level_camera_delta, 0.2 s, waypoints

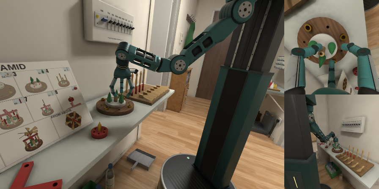R -92 254 740, 1 100 1, 15 1 -99, 59, tips 0 -38 153, 33 19 153, -33 19 153. Base. Camera 1112, 3 32 95, 100 -9 0

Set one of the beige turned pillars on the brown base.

R500481500500500500501t500500500i501500500m500501500 B500500500
